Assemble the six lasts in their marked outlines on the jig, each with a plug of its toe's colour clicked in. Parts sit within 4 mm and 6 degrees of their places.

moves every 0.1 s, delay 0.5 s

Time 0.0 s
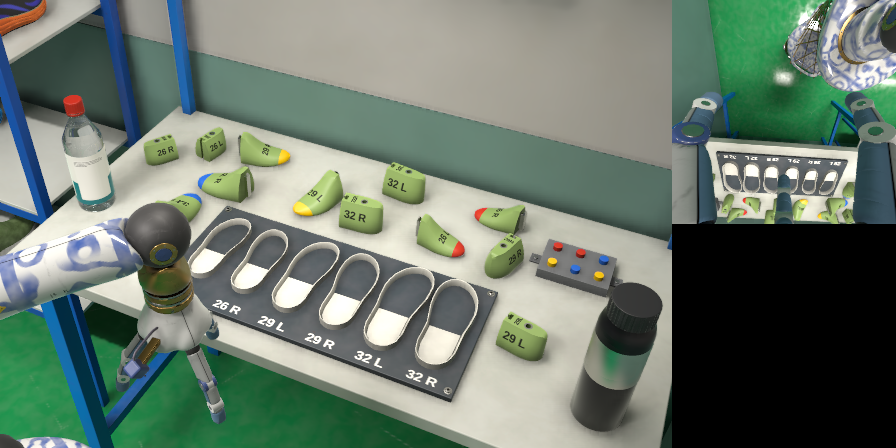C541 R449708416501600500436500576142t500418647i571541647m429541647e374666389

hold
R501500504500501500500
R502500510500503500500
R504500521500507500500t500506500i495497500m505497500
R507500534499512500500t500512500i490494500m510494500
R510499547499516499500t500511500i490494500m510494500
R511500556499519499500t500509499i491495499m509495499
R511503561500521499500t500506500i491495500m509495500
R512507563500521499500t500505500i490495500m510495500
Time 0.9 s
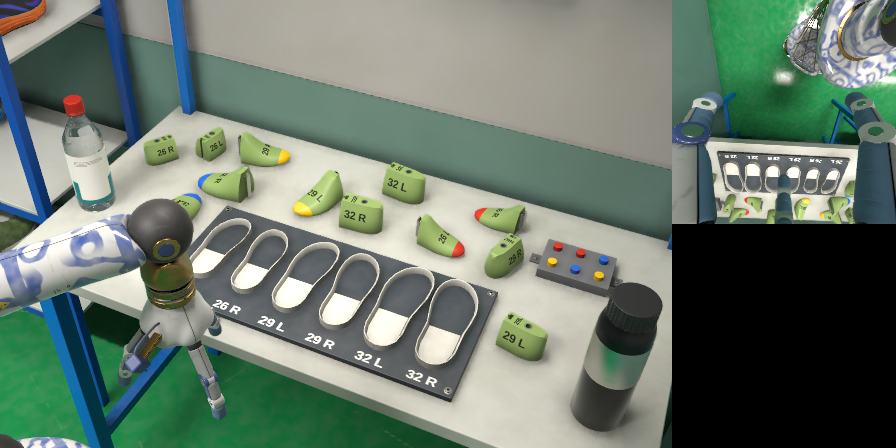C541 R449708417501600500437500578142t500418647i571541647m429541647e374666390

R513516563500522499500t500506500i490494500m510494500
R512527562500521499500t500507500i490494500m510494500
R512538562500521498500t500508500i490494500m510494500
R513545562501521498500t500508500i496498500m504498500
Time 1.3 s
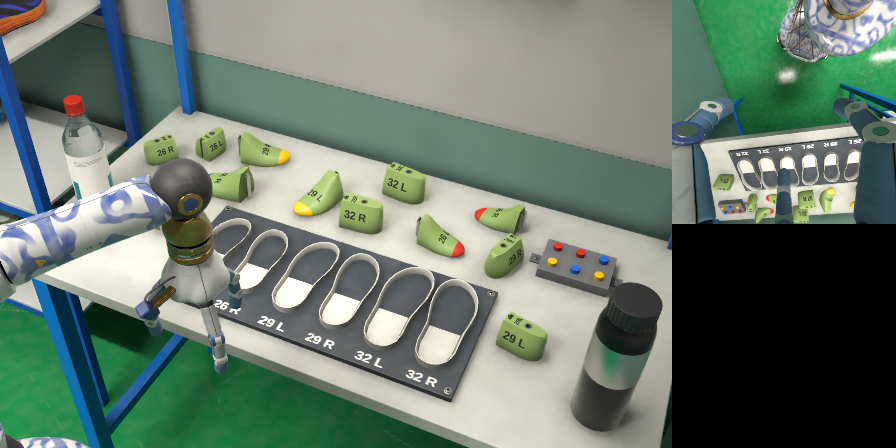C541 R453708439501600498459502591119t500432647i558533647m442533647e381665402

R513549563501522498500t500508500i496498500m504498500
R512550562501522498500t500508500
R511547558501520498500t500498500e515530547
R510543551501517498500t500506500i487492498m513492498e514531543
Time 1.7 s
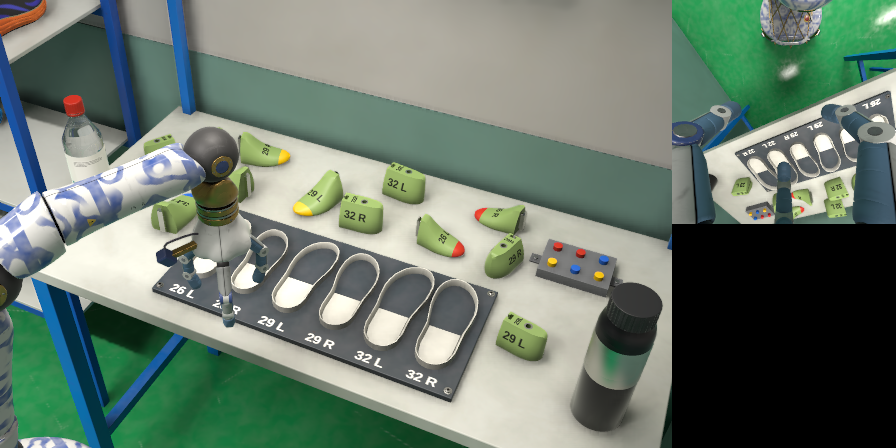C541 R458717465502600497489503599095t500440647i546527647m454527647e390668420

R508535539501513498500t500503500i499499500m501499500
R506523524501508499500
R503511512501504499500t500502500
hold
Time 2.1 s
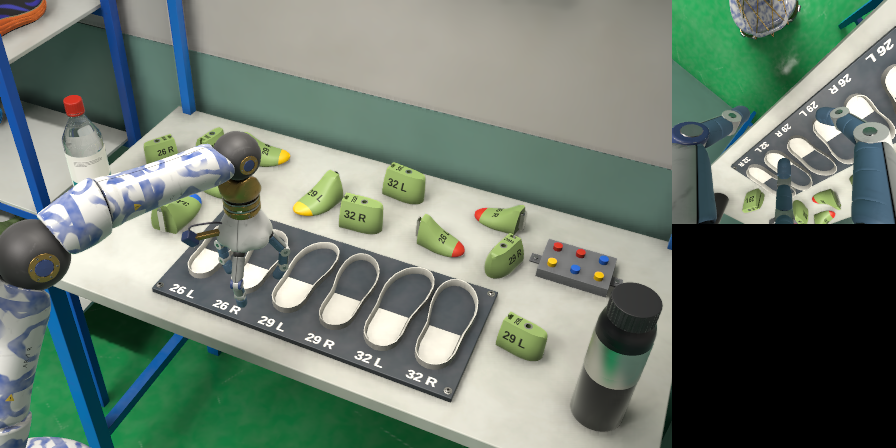C541 R463737491502600496520504598082t500449647i542524647m458524647e398677439

hold
R500500499
hold
R500501500
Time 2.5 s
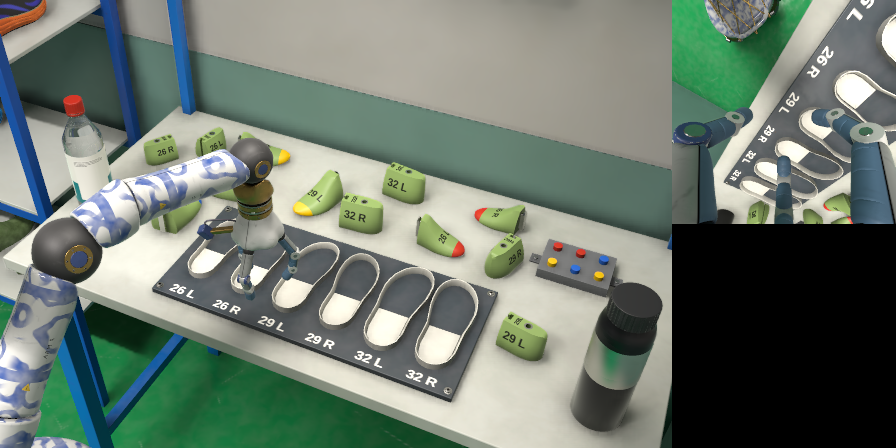C541 R465749505503600495536503593074t500452647i538522647m462522647e403688454

R500505500e501507501
R500513500e501515501
R500520500e500521500
R500521500e500522500
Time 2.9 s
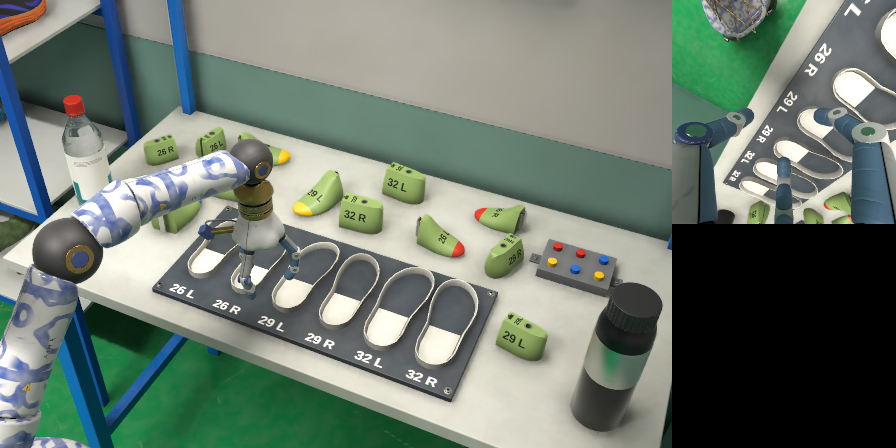C541 R466750506503600496537503593077t500453647i540523647m460523647e403689454

R500517500e500518500
R500508500e501509500
hold
hold
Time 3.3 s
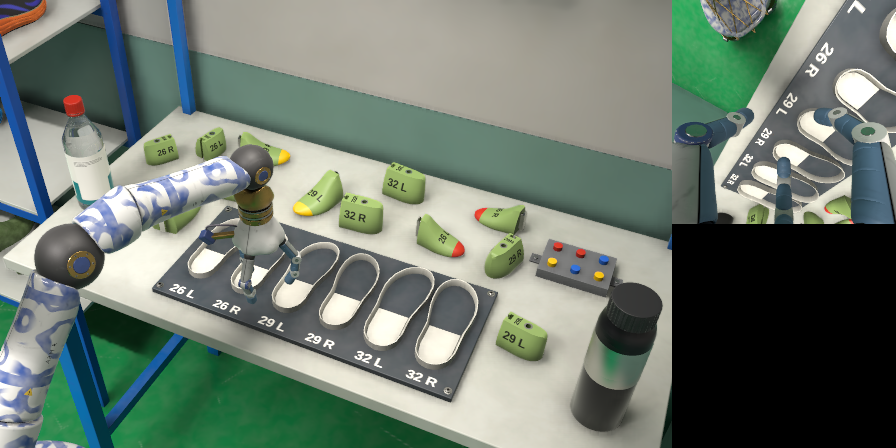C541 R466754506503600496537503593077t500453647i540523647m460523647e403691454

hold
hold
hold
B503498502
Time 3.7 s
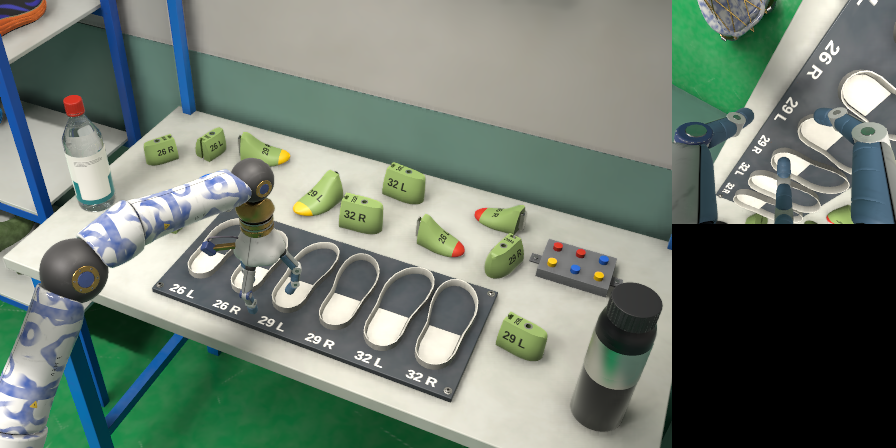C541 R466760506503600496537503593077t500453647i540523647m460523647e403699454

B507495504
B511491506
B515488508
B519485510
B523483512
B526480514
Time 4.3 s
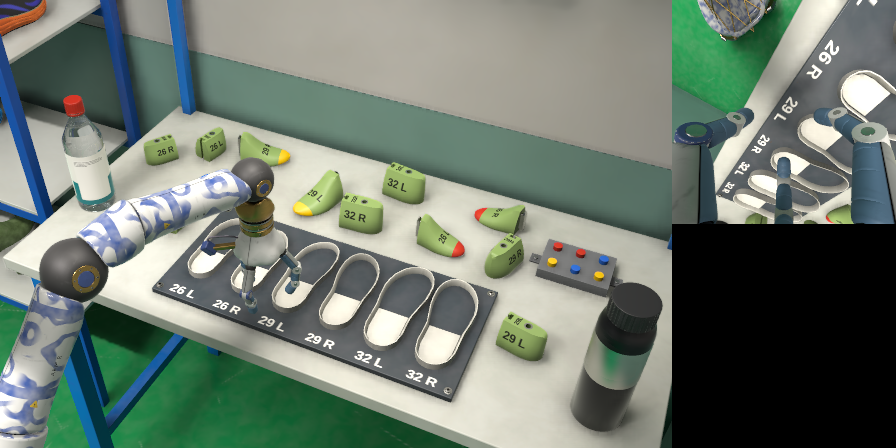C541 R466760507504600496536502593077t500453647i540523647m460523647e403698454

B530478516
B533475518
B536473519
B538471521
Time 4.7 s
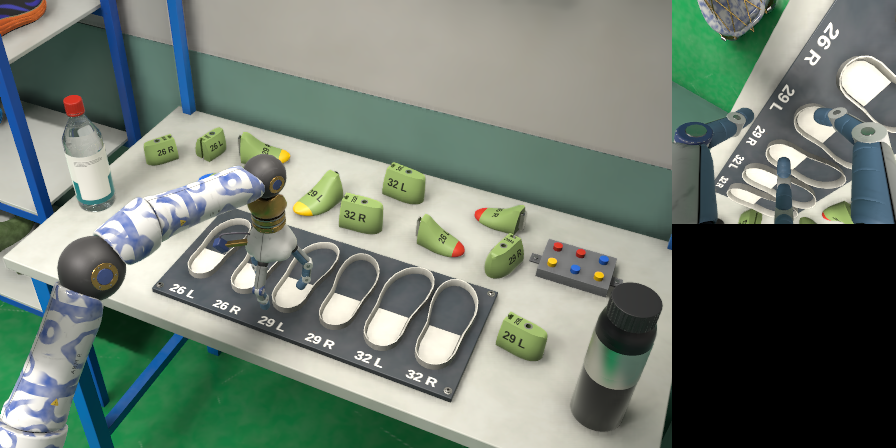C541 R472760510504600496534502594077t500453647i540523647m460523647e410698455

B541470522
B544468523
B545467524
B546466525
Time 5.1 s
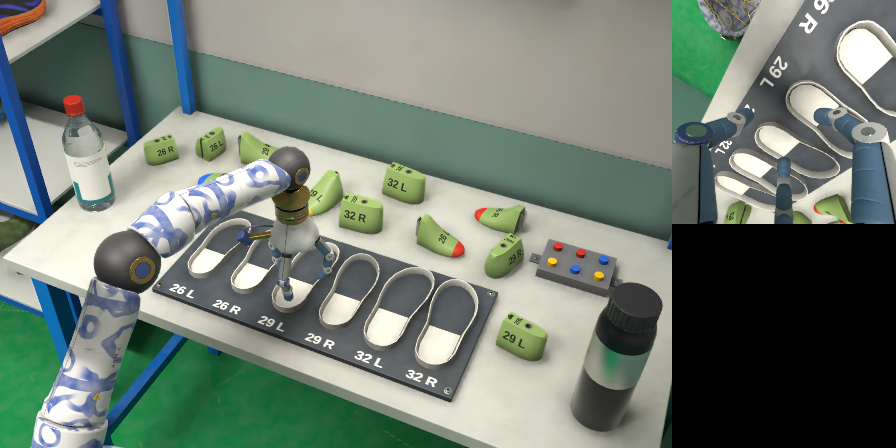C541 R482760516504600496530503596077t500453647i540523647m460523647e422698458

B547465525
B548464525
B548464526
B548465526
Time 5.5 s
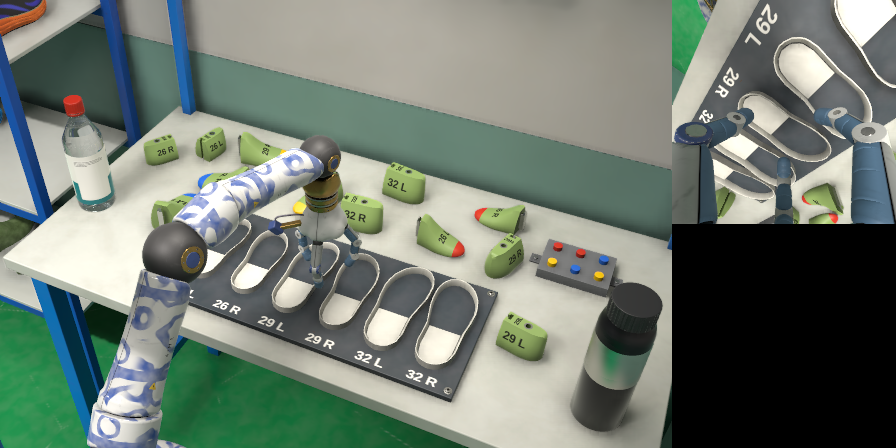C541 R496760525504600496523502597077t500453647i540523647m460523647e439698464

B548465526
B547465525
B546466524
B545467524
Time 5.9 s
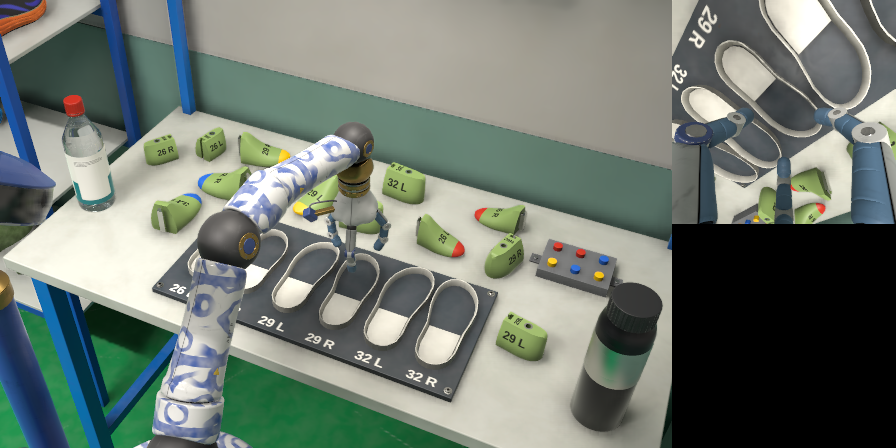C541 R511760536504600497516503599077t500453647i540523647m460523647e458698471

B542469522
B540470522
B538472520
B535474519
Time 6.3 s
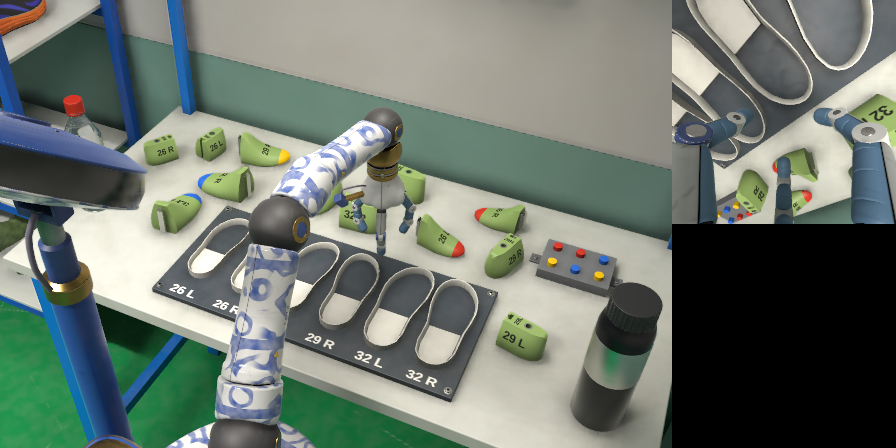C541 R524760548504600497508503600077t500453647i540523647m460523647e477698479

R500500500 B532476517
B529478516
B525481513
B521483511
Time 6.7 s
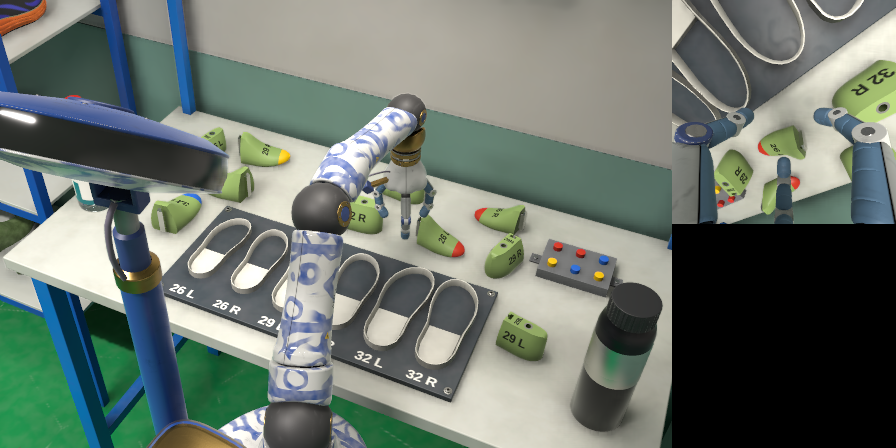C541 R536760560505600497502503600077t500453647i540523647m460523647e493698489

B518486509
B514489508
B510493506
B505496503
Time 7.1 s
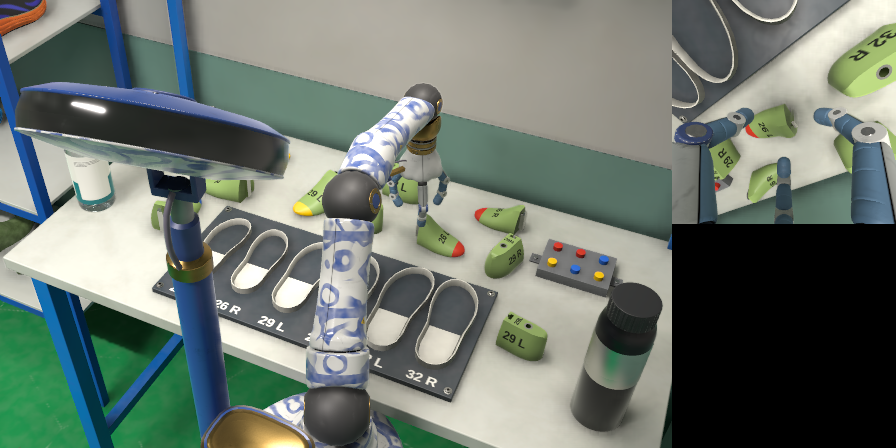C541 R544760570505600498497502600077t500453647i540523647m460523647e505698496

hold
hold
hold
hold
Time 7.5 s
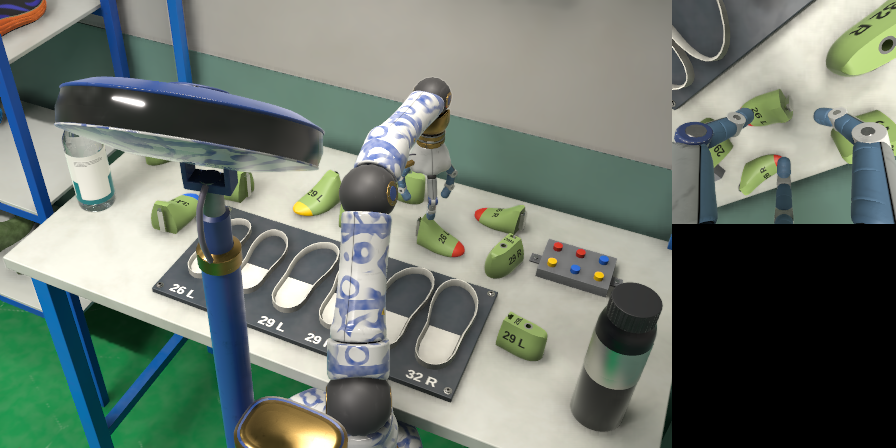C541 R548760575505600498494503600077t500453647i540523647m460523647e512698501

R498509498
R496520496
R495528494
R496532495500501500500
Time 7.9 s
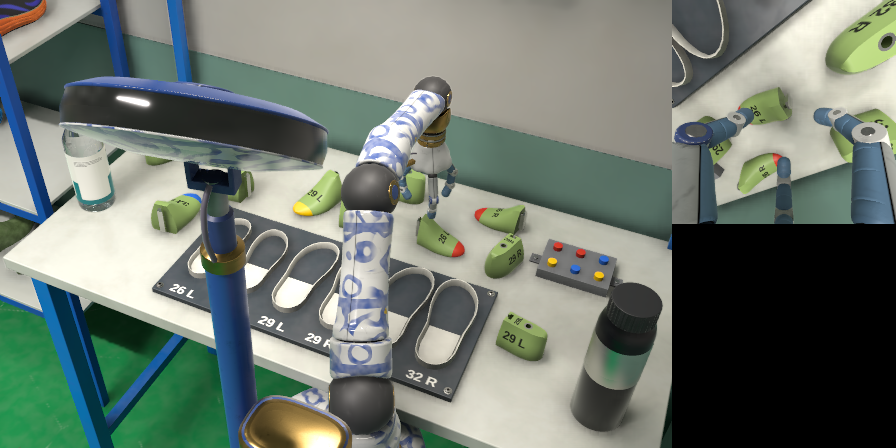C541 R548760575505600498494502600077t500453647i540523647m460523647e513698502

R497531496
R499526499i499500500m501500500
R500519500t500504499i495497499m505497499
R500512500t500502500i499499500m501499500
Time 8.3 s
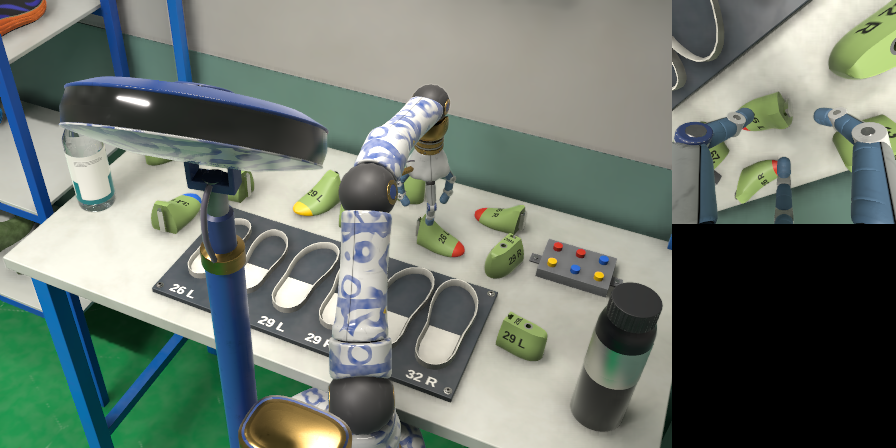C541 R547766574505600498494503600077t500453647i540523647m460523647e513698501

R500506499t500505499i494497499m506497499
Rt500499500i501501500m499501500
Rt500499500
Rt500502500i498499500m502499500
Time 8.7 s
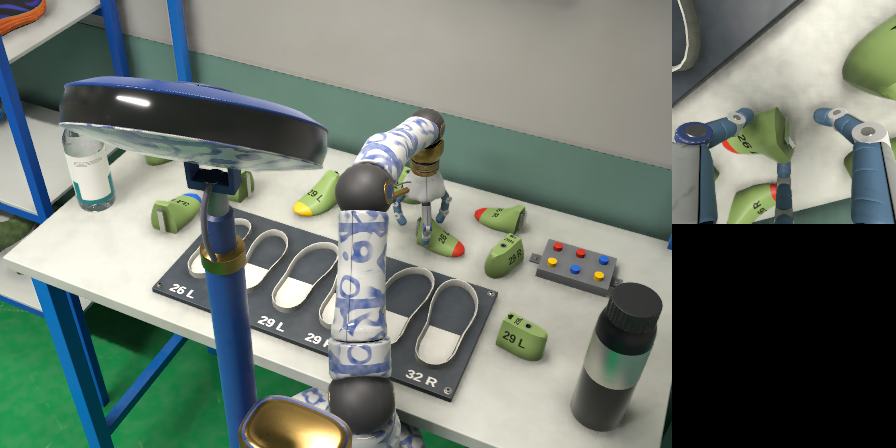C541 R546778573505600498495503600076t500453647i540523647m460523647e511698501

Rt500509500i492495500m508495500
Rt500512500i490494500m510494500
Rt500505500i490494500m503498500
Ri498499499m504496499
Rt500508497i493496497m512490496
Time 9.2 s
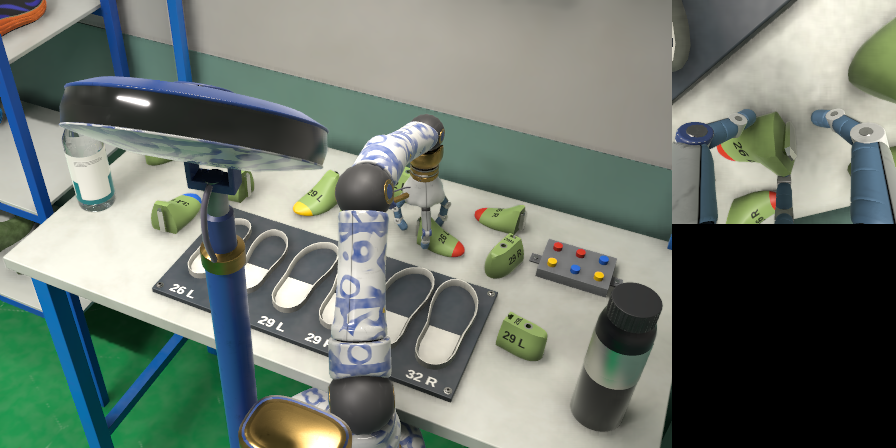C541 R546780573505600498495503600071t500456646i537522646m463522646e511699502

Rt500515495i487492493m520485492
Rt500516495i486492494m520485492
Rt500519495i488493495m519482492
Ri493496498m517480493
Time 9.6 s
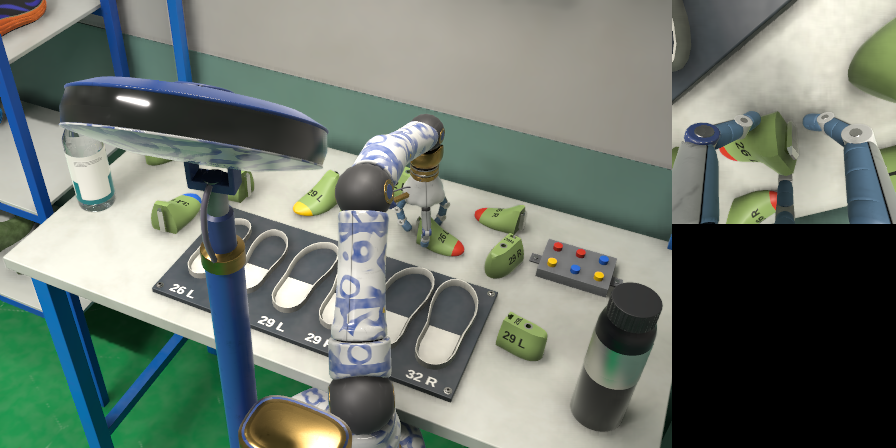C541 R546780573505600498495503600057t500461647i527516646m466522647e511699502

hold
Rm516479492
R500500500
R500499500i493496497m516478492
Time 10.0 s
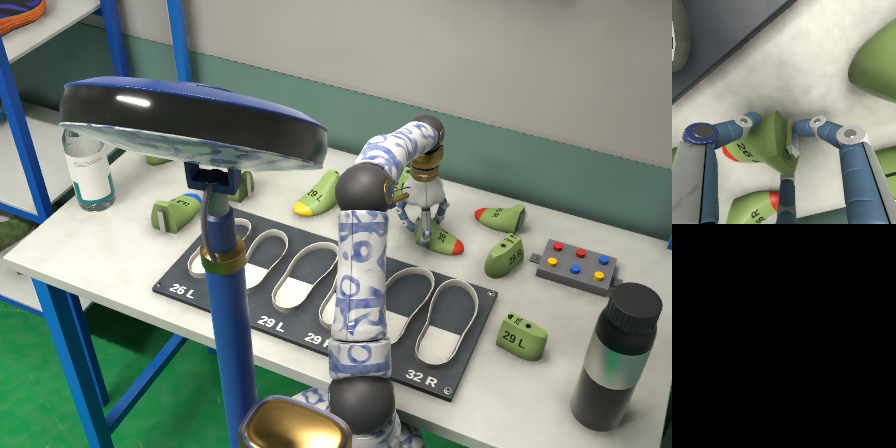C541 R546780573505600498495503600048t500462646i519511642m471523646e511699502

R499493500
R496485500500498500500m516477492
R487472498500495500500
R476461497500491500500
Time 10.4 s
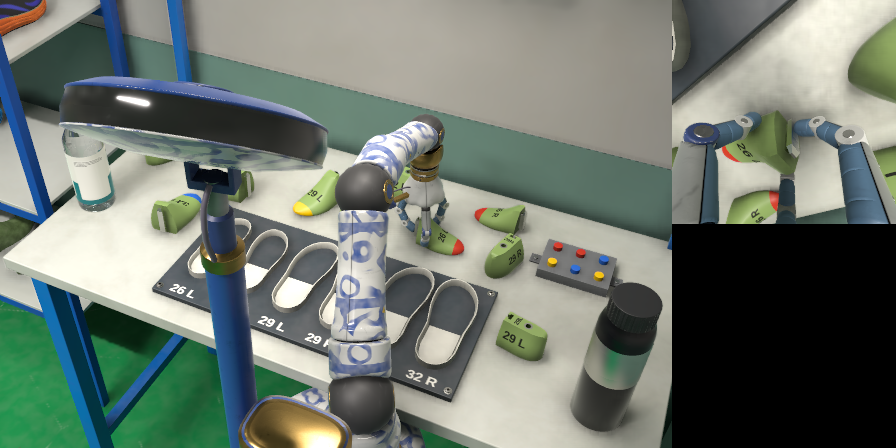C541 R546780573505600498495503600047t500463646i519511642m471522646e511699502

R462458495500485501500i495497498m516477491
R450464494500480501500
R441477493500477501500
R438489493499476500500e479490483
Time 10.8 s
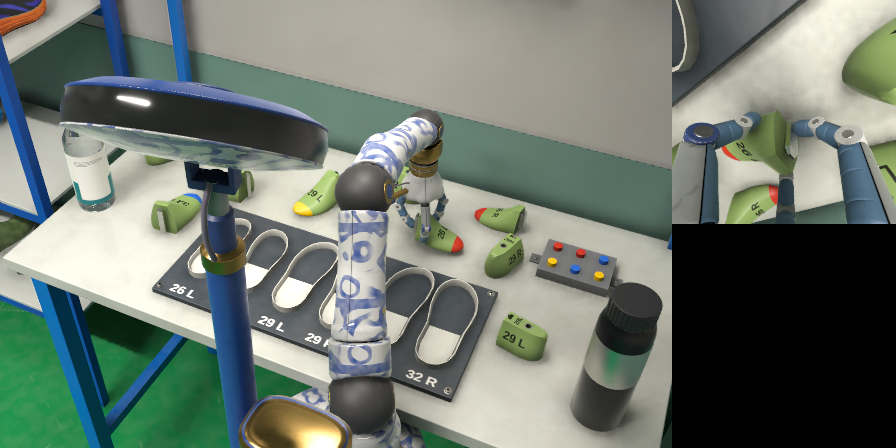C541 R545776573505600498493503600047t500462647i518510642m470521646e511698501

R437496493499476500500e479493486
R436499493500476501500i496498499m516476491
R437500493500475501500
R437499493500475500500
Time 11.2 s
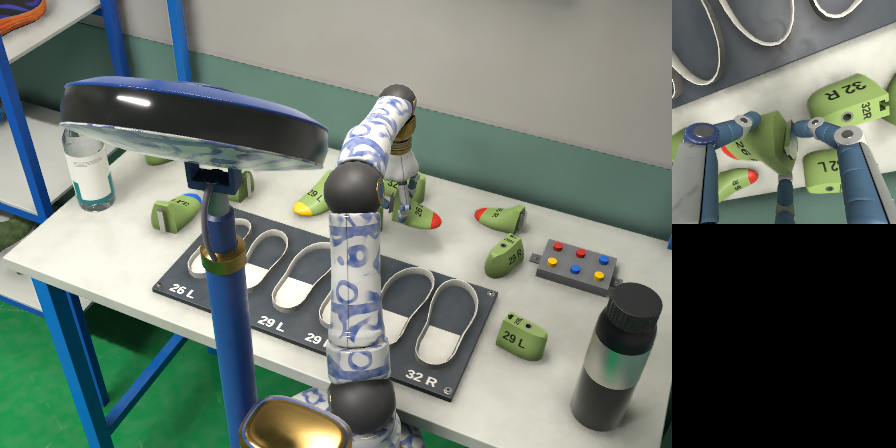C541 R528760571505600500470502595047t500462647i517510642m469520646e506691493

R437500493500475500500
R437500493500475501500
R437500493500475501500
R437500493500476500500
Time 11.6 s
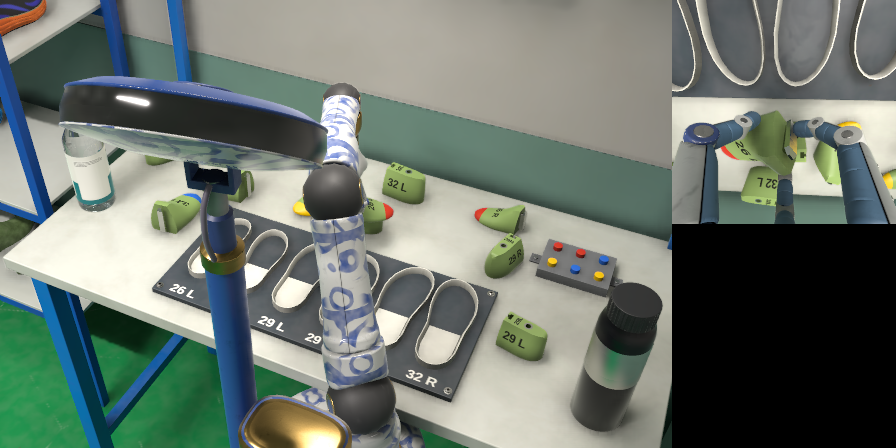C541 R501759568504600501439502579047t500462647i517510642m469520646e498688486

R436501493500476500500i498498499
R437503493500476500500
R444512494500478500500e475514506
R453519495500481500500
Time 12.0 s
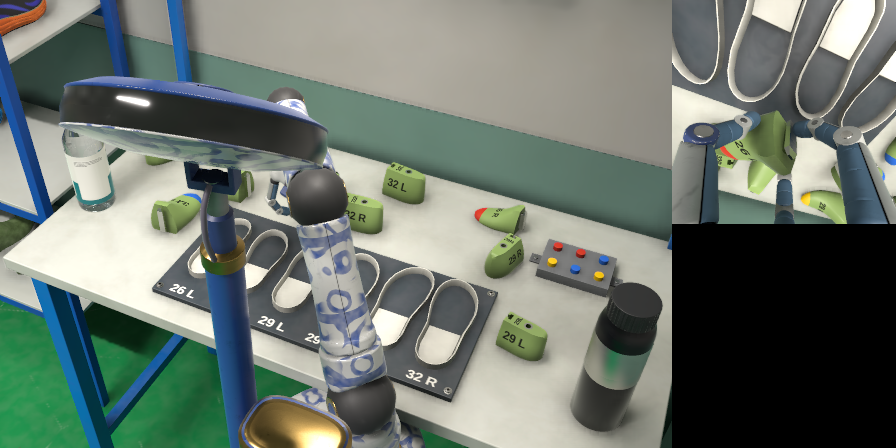C541 R474759565504600503414502551047t500461647i516510643m468519647e492687484

R466520496501487500500
R480515498501492500500
R491508498
hold
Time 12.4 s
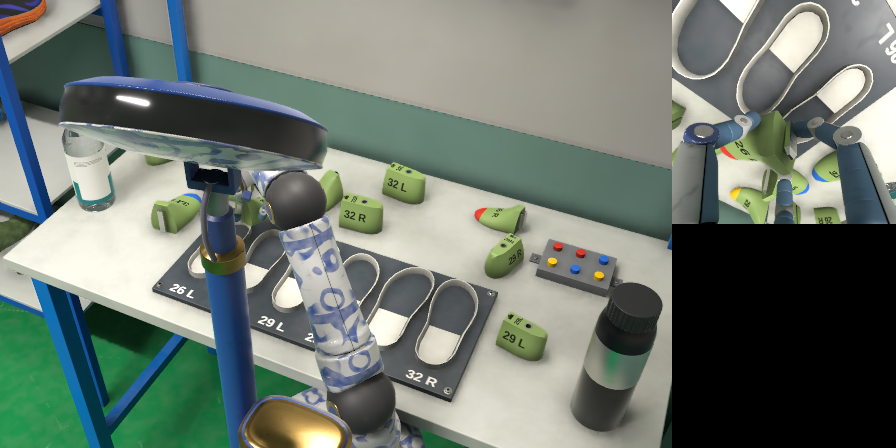C541 R447760561504600504402503518047t500461647i517510643m468519647e483691486

hold
hold
hold
Ri499498499
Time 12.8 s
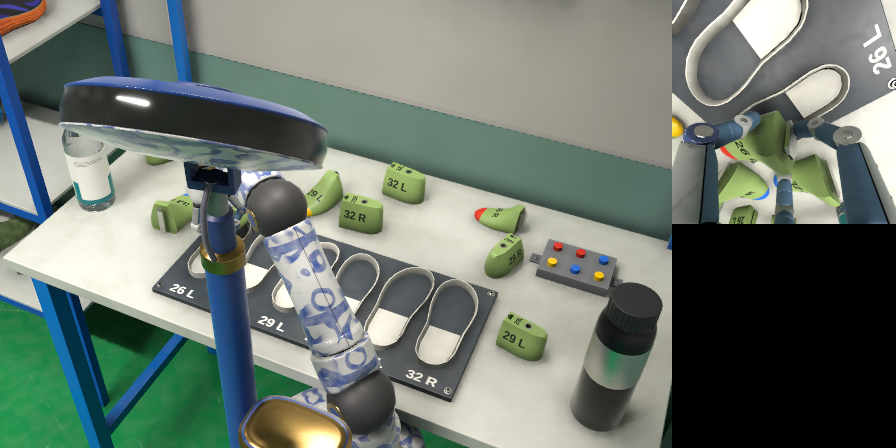C541 R435768560504600505400504501047t500461647i517510643m468519647e476696488

R500503499499499500500
R500508496499498501500
R500513494498498501500
R500515494498498501500
R500515496
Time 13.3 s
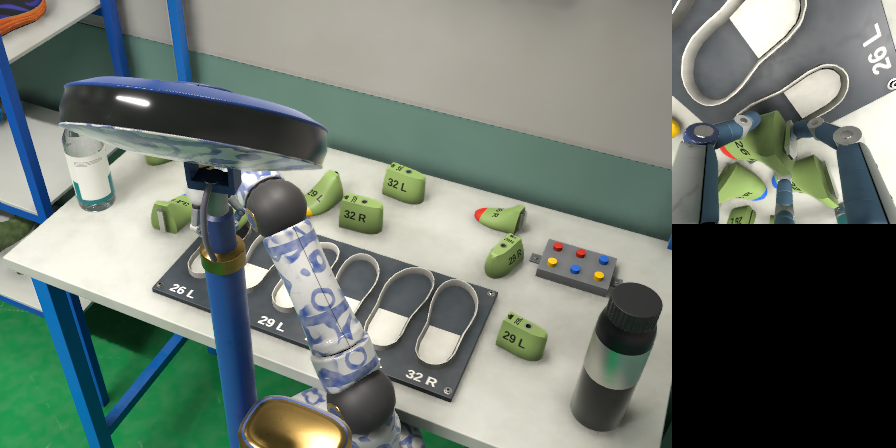C541 R434768560503600505400503501047t500461647i517510643m468519647e476696488

R500511498
R500506499t500510498i500499500m510490497
Rt500499500i499500500m500499500
Ri500501500m499500500
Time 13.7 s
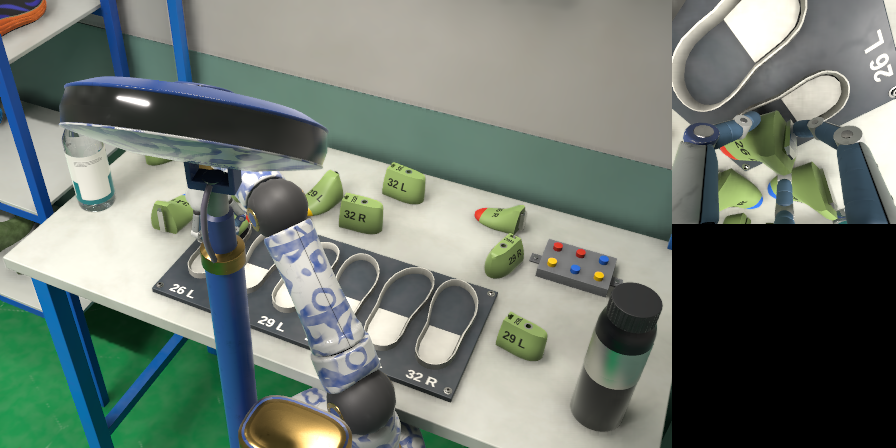C541 R435772558502600503400502499048t500461647i517510642m468519647e476696488

Rt500499500i501501500m498500500
Rt500499500i502502500m498500500
Rt500498500i502502500m497501500
Rt500493500i512507502m492503500
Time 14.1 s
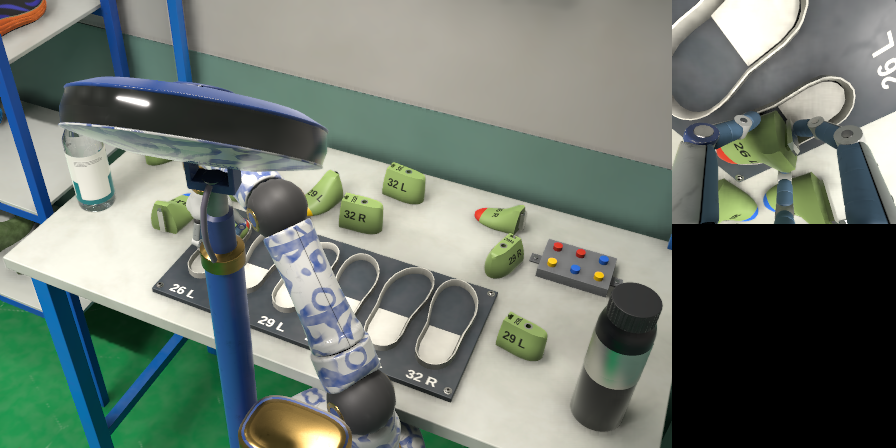C541 R434776557502600503400502498048t500461647i518510643m468520647e476696488

Ri516509503m491503500
Rt500497500i515508503m492502500
Rt500501500i510505502m497500500
Rt500503500m502499500
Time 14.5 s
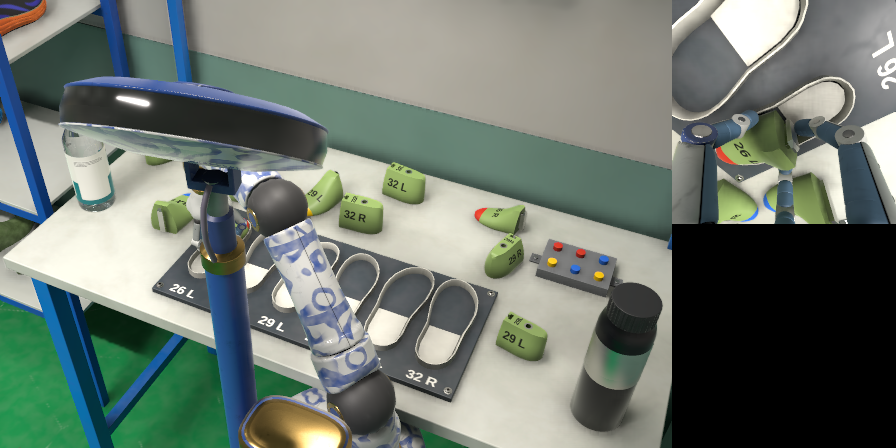C541 R434776557502600503400502498053t500459647i519511643m467521647e476696488

hold
Ri502501500m503499500
hold
hold
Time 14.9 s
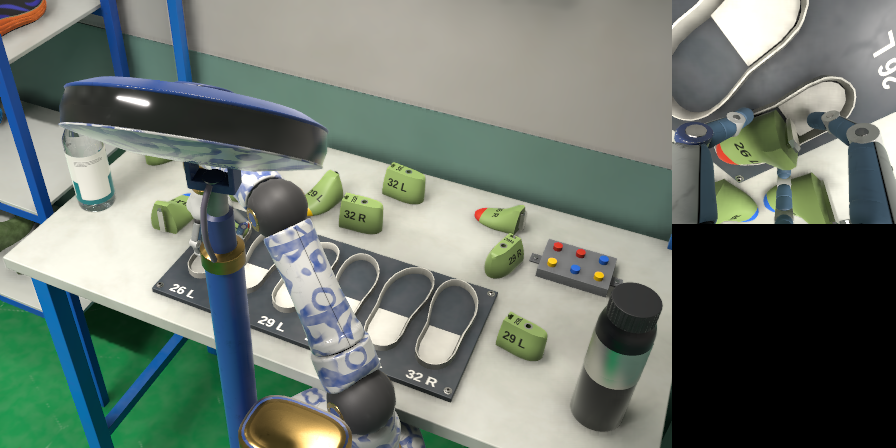C541 R434776557502600502400502498072t500453647i533519646m459524647e476696488

Rt500504500i497498500m504498500
R500500499t500504499i495497499m504497499
Rt500502500i498499500m502499500
Rt500506500i495497500m500499500
Rt500511500i492495500
Rt500509500i493496500
Rt500503499i497498499m507495499
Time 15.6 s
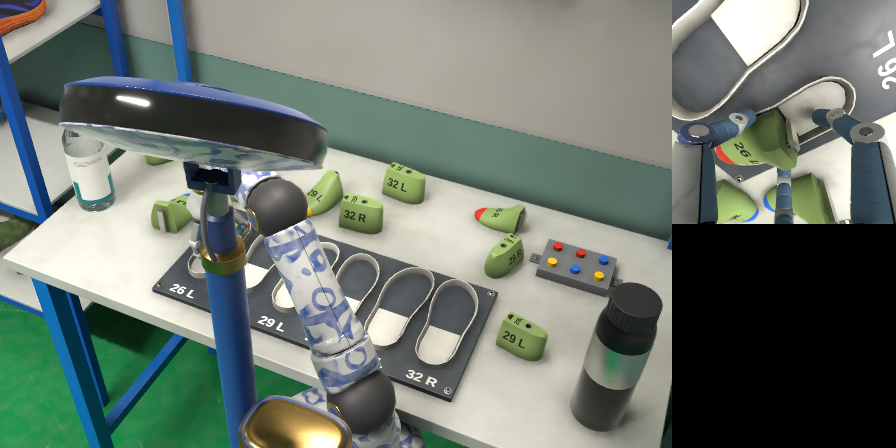C541 R434776557502600502400502498072t500456647i538522647m462522647e476696488

Rt500505497i494497497m513491497
Rt500509496i491495496m517488495
Rm515489496
Rt500512497i493496498m516487495
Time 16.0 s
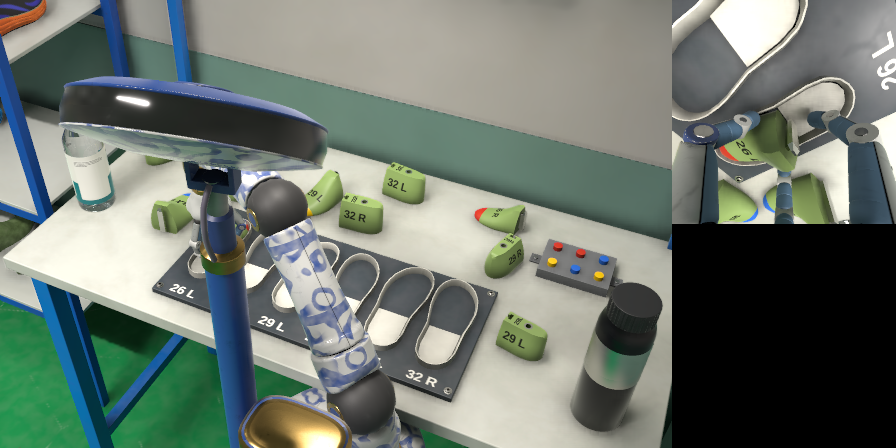C541 R434776557502600502400502498065t500461647i533519646m462522647e476696488

hold
Ri498499500
hold
Rm515486496
